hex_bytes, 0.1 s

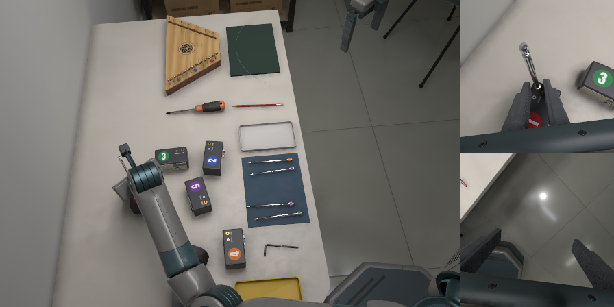R 362 913 945, 0 100 0, 77 0 64, 128. L -333 1056 538, -38 82 42, 74 0 68, 23. Camera 1126, -4 86 51, 100 4 0

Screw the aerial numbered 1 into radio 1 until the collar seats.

8008008008008008000008088057F99337FA641D2B
